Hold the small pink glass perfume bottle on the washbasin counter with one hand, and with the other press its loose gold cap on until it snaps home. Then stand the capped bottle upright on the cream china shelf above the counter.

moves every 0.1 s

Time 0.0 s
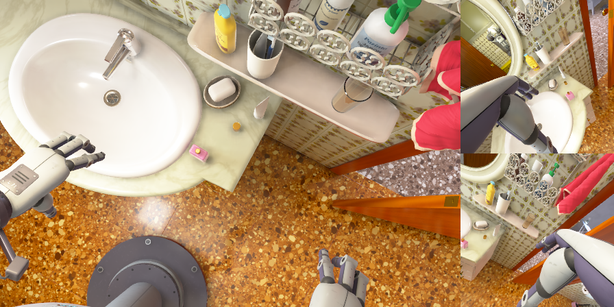C582 R527649214500600499556501583105t516488636i528615637m505616638r482616634 L427665259500600500444500417105t517512636i528385637m505384638r482384634

Li500501500r500501500
R499503502501500500500t500506501i499494501m500494500r501494500 L503502502501501500500t500494501i499506501m500506500r501506500
R498508504502501501500t500511501i499489501m500488500r501488500 L507505504501502500500t500489501i499511501m500512500r501512500
R497517508504502503500t500512501i499487500m500488500r501488500 L513510507503505501500t500488501i499513500m500512500r501512500
R496526513506502505500t500512500i499490500m500488500r501489500 L518514510505509501500t500488500i499511500m500512500r501512500
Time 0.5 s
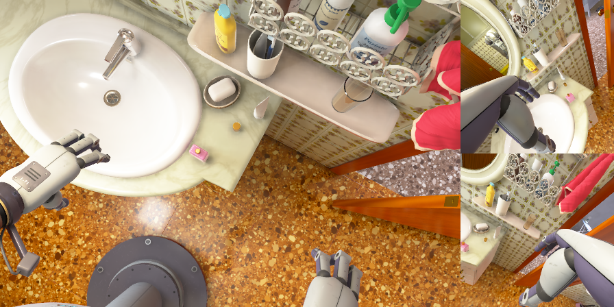C582 R526654217497600504557499582087t517500637i527602638m505604638r483604634 L431668261499600504440502420087t517500637i527398638m506396638r483396634

R495534518508502506500t500511500i499490500m500488500r501489500 L524519512506512502500t500489500i499510500m500512500r501512500
R492540522510503507500t500511500i499489500m500488500r501489500 L527521514508513502500t500489500i499512500m500512500r501512500
R492545523511504508500t500511500i499490500m500488500r501489500 L529522515509515502500t500489500i499511500m500512500r501512500
R492546523511503509500t500510500i499490500m500488500r501488500 L529522516509516502500t500490500i499511500m500512500r501512500
R492546523511502510500t500509500i500495500m500495500r500495500 L529522516509515502500t500491500i499512500m500512500r501512500
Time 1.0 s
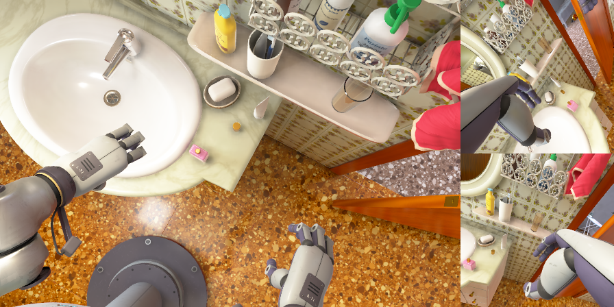C582 R521677229483596522562493578053t517516637i526587638m505585638r485586634 L446680270497598519421509440052t517484637i526415638m505415638r485415634

R492547524511502510500t500502500i500495500m500495500r500495500 L529523516509515502500t500491500i499505500m500505500r500505500
R493548524511502511500t500502500i500496500r500497500 L530523516509516502500t500492500i499506500m500505500r500505500
R494547524511501513500t500502499i500497499 L529522516509516502500t500494499i500506499m500504499
R495547523511499514500t501513498i499492499m500496499 L529522516509515502500t500499500i500503500m500503500
R495546522511498514500t500502500i500498500m500499500 L529524516509515502500t500496499i500503499
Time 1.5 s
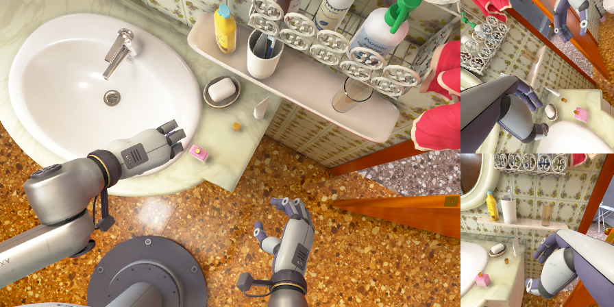C582 R517702243463584540565493576038t517525636i525579638m506580638r485583634 L462692279500594535406512467035t517475637i525424638m505423638r486422634

R495544520511497515500i500501500m500501500 L529523516509516502500t499500500i500499500
R496542520510497516500 L529523517509516502500t499500500i500499500
R496539519509496516500 L529523517509515502500t500501501
R495537518509495515500t500499500 L528523517509515502500t500501500
R495535516510496515500 L527523516509515502500
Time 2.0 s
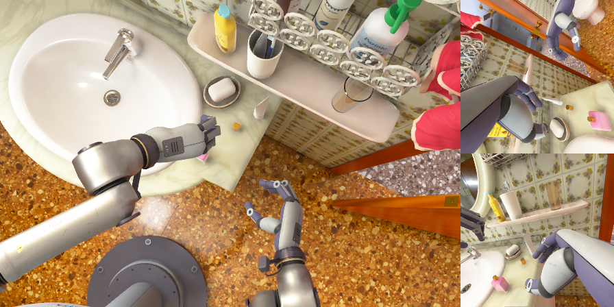C582 R513722253438562549560497580044t517521637i525582638m505582638r485583634 L478704289508587549401511497035t516475637i525423638m505423638r486422634

R494534515509496515500 L527525516509516502500
R493533515509495515500 L526527515510516502500
R492531515509495515500 L525528514510516502500
R492528513509496514500 L523531513509516503500
R491523512507496513500 L521534513509516503500
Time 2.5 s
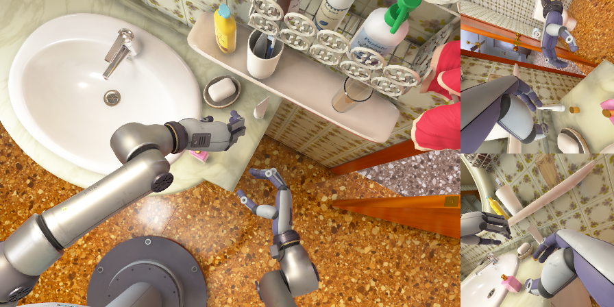C582 R508737261421534551554500584044t516521637i525582638m506582638r485583634 L492719297520579558404504528035t516475637i525423638m506423638r486422634

R492516509506497510500 L519539512508514502500
R494511505504498506500 L516544511506511501500
R497506503502499503500 L512545508504507501500
L509541505
L505532504
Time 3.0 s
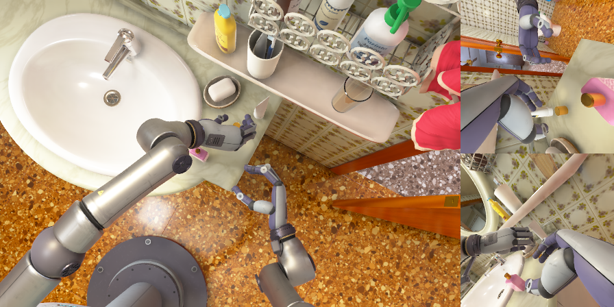C582 R505741263417524550551500586044t516521637i525582638m506582638r485583634 L499742302527575561409499541035t516475637i525423638m506423638r486422634

L502521502
L501510501
L501505500
hold
hold
L500502500
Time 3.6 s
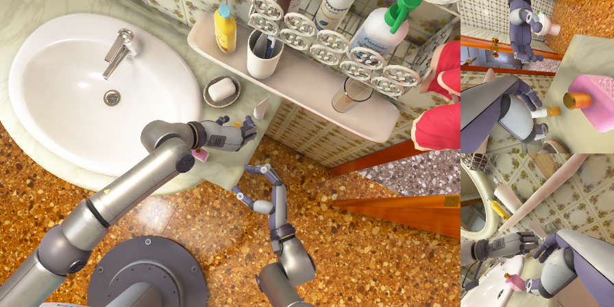C582 R505741263417525550551500586044t516521637i525582638m505582638r485583634 L499746302527574561409500541035t516475637i525423638m506423638r486422634

L500505500
L501511500
L501515500
L501517500
L501516500t500498500i500502500m500503500r500503500
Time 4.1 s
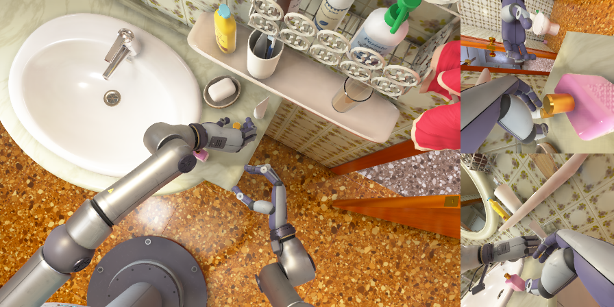C582 R505741263417525550551500586044t516521637i525582638m505582638r485583634 L500752302527574561409500541035t516475637i525423638m505423638r486422634

L501514499t500492500i499508500m500509500r501509500
L501508500t500488500i499512500m500512500r501512500
Lt500489500i499507500m500505500r501506500
Lt500497500i499506500m500505500r500504500
Lt501496498i500504498m500502499r500505500
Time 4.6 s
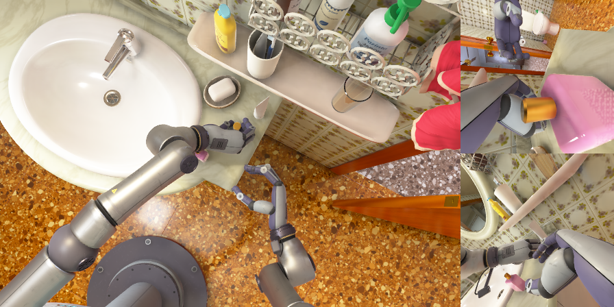C582 R505741263417525550551500586044t516521637i525582638m505582638r485583634 L501755302527574561409500541018t516466637i524431639m505433638r487433634

Lt502485494i499511496m500506497
Lt504473489i499517493m500507496
Lt504472489i498518493m500508496
Li498519493r500501500
L499499500
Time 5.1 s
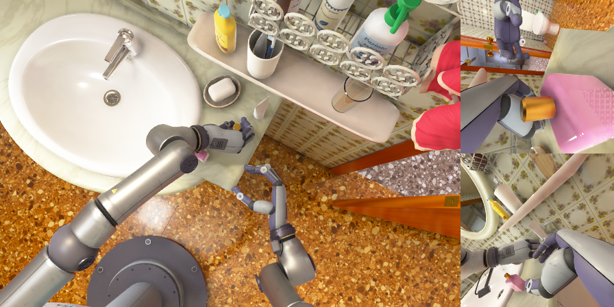C582 R505741263417525550551500586044t516521637i525582638m505582638r485583634 L500755302527574561409500541013t516463635i524432638m505435637r487438634

L499493500i498520493m500508497
L500483500t504478492i499518493m500507497
L500475500t503484495i499515495m500505498
L500472500
L500472500
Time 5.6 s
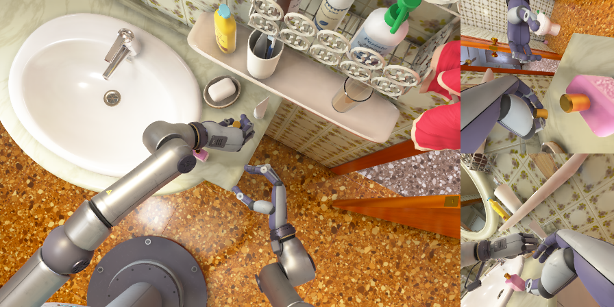C582 R505741263417525550551500586044t516521637i525582638m505582638r485583634 L500746302527574561409500541013t516463635i524431638m506436637r487438634

L500479499
L500487500
L500494500
hold
hold
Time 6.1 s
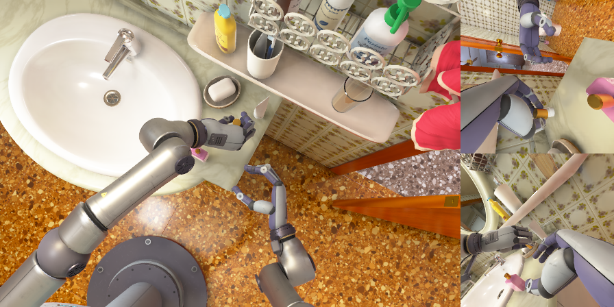C582 R505741263417525550551500586044t516521637i525582638m506582638r485583634 L500739302527574561409500541013t516463636i524431638m506436637r487438634

hold
R497501502 L500496501
R494502504 L499490500
R488504508 L495483496
R484506511 L489480491
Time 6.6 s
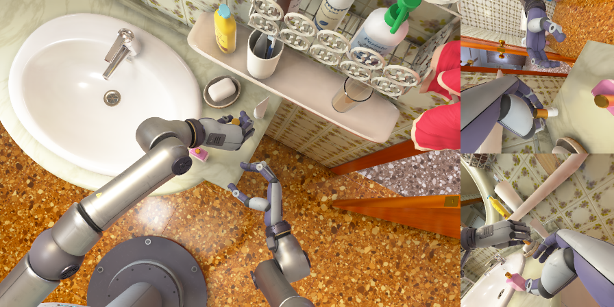C582 R502742266417524549551500586044t516521637i525582638m505582638r485583634 L499734301527574561409500541013t516463636i524431638m506436637r487438634

R480507513 L480486485
R477508514 L472494479
R475509515 L466499475500501500500t504480493i499517493
R473509517 L463502472499502500500t504477492i498519493m500505498
R472508518 L465504474499502501500t505474490i498521492m500506498
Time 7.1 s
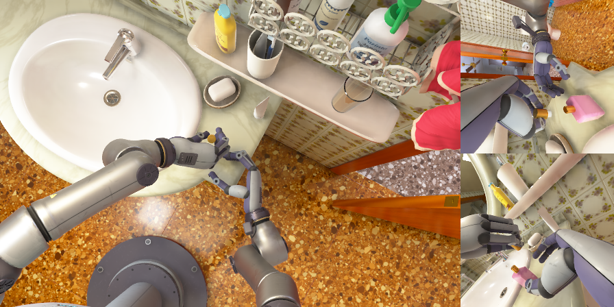C582 R489747274417525549551500586044t516521637i525582638m505582638r485583634 L483731288529574561409500542013t516463636i524432638m505436637r487438634

R472506518 L471504478499502501500
R474504516 L478503483t504475490m500506497
R477502514t500501500m500499500r500499500 L485502489
R484501510t500506500i499495500m500494500r501493500 L493502494t504478492i498520493m500505498
R490501506t500512500i499489500m500488500r501488500 L498501498t503484495i499517494m500503499
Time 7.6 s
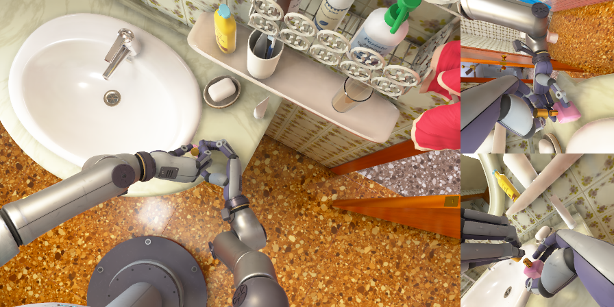C582 R477748281417525549551500586038t517524637i525579638m505579638r486579634 L474732282529574561410500543012t516462636i524431638m506436637r487438634

R494500504t500512500i499489500m500488500r501487500
Rt500511500i499489500m500489500r501494500
Rt500502499i500500499m500500499r500497500 L500500500500501500500
Rt501515495i500496498m500498498r500497499
Rt503526490i499490496m500495496r500496499 L500500500
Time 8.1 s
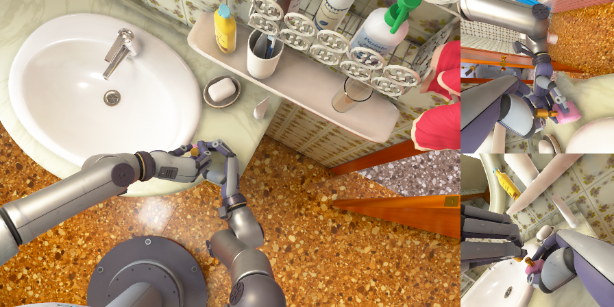C582 R476748282417525550551500586022t517533636i524572637m506571638r487570634 L474732282529574560410500544013t516463636i524431638m505436637r487438634

Rt503528489i499485495m500492496r500496498
Rt502528489i499482494m500490496r500494498
hold
Rt501527490r500495498
hold
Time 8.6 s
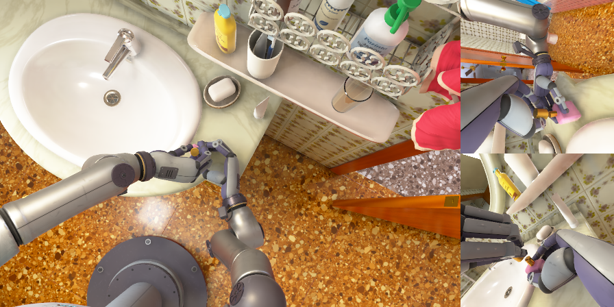C582 R476748282417525550551500586021t518534636i524572637m506571637r487569634 L474732282529574560410500544013t516463636i524431638m505436637r487438634

hold
R500500500501500500500 L500500501498500499500
R500501500502500499500 L501500504494500496500
R500501500503500498500 L501501506491500494500
R500500500504501498500 L501502506491500494500
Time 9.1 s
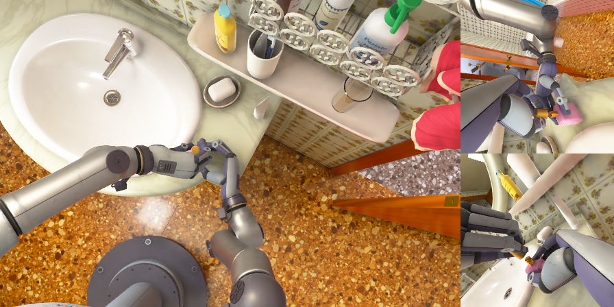C582 R476749282417524551551496586021t518534636i524571637m506571637r487569634 L475733283534578553410509544013t516463636i524431638m505436637r487438634

R500500499503500499500 L501503504492500495500
R500500500502500499500 L501503503494500496500
R500500500 L501501502496500497500
hold
hold
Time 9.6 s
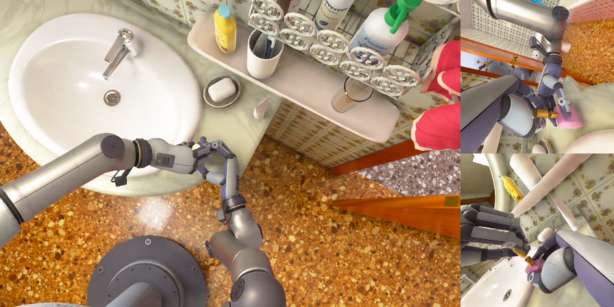C582 R476749281418524552552493585021t518534636i524571637m505571637r487569633 L475734284538580547411517542013t516463636i524431638m505436637r487438634

L500500500500500501500
R500500500501500500500 L501501499498500506500
R500501500502500500500 L502501499497500511500
L502500499498500509500t503482494i499518494
R500501500501500501500t500528489m500491497r500497499 Lt503479493i498519493m500504498
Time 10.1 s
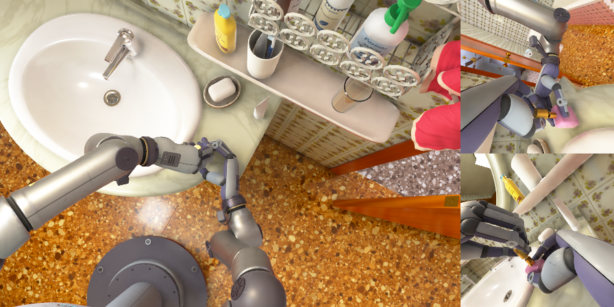C582 R476749282418523552552491585021t518534636i524572637m506571637r487569633 L475734284529585544410509542013t516463636i524432638m506436637r487438634

L500501500t503484495i499517494m500503499
L500503500
L500506500
L500508500
L500509500
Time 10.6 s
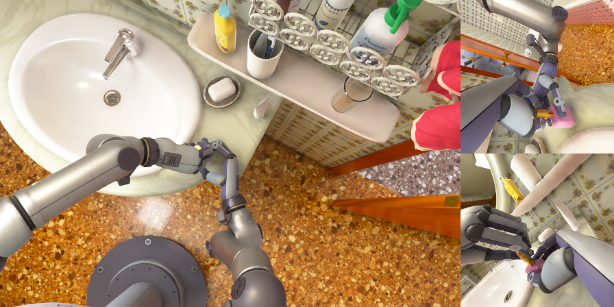C582 R476749282418522552552491585021t518534636i524572637m506571637r487569633 L476737284529585544410509542013t516463636i524432638m505436638r487438634

L500509500
Rt499527489 L500509500
L499507500
L499506500
L500507500
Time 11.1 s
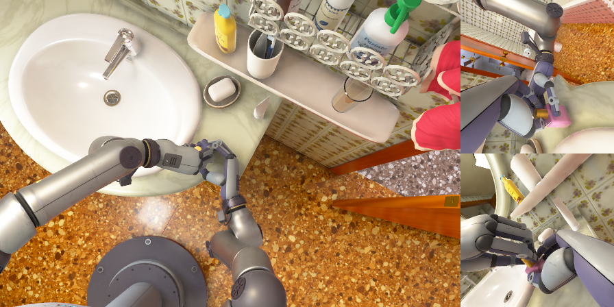C582 R476749282418522552552491585021t518534636i524572637m505571637r487569633 L475740283529585544410509542013t516464636i524432638m506436638r487438634

L500510500t503482493i499517493m500503498
L500512500t504479492i498519493m500504498
L500514500t505476491i498520492m500504498
L500517500t505473490i499518494m500506497
hold
